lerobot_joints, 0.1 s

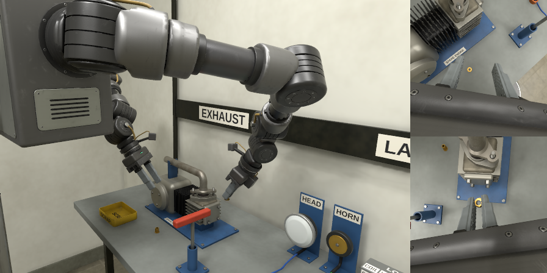R joints 82 33 -120 86 -32 19 -134, 525 -174 168, -8 53 -85, 99 16 1, 11. L joints 76 23 -122 125 -25 -49 -75, 382 30 191, 31 -48 -82, -84 -53 0, 50. Torso joints 926. Camera -175 -733 561, 71 67 -22, 69 -72 1
{"right_j1.pos": 82.1, "right_j2.pos": 33.5, "right_j3.pos": -120.0, "right_j4.pos": 85.6, "right_j5.pos": -32.4, "right_j6.pos": 18.8, "right_j7.pos": -133.7, "right_grip.pos": 10, "left_j1.pos": 76.3, "left_j2.pos": 22.7, "left_j3.pos": -122.0, "left_j4.pos": 125.5, "left_j5.pos": -24.8, "left_j6.pos": -48.9, "left_j7.pos": -75.4, "left_grip.pos": 46, "t1.pos": 925.9}

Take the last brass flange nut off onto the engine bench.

{"right_j1.pos": 75.0, "right_j2.pos": 35.2, "right_j3.pos": -119.2, "right_j4.pos": 82.7, "right_j5.pos": -27.5, "right_j6.pos": 14.4, "right_j7.pos": -132.4, "right_grip.pos": 0, "left_j1.pos": 84.7, "left_j2.pos": 23.7, "left_j3.pos": -119.3, "left_j4.pos": 122.9, "left_j5.pos": -28.3, "left_j6.pos": -32.7, "left_j7.pos": -79.6, "left_grip.pos": 46, "t1.pos": 925.9}
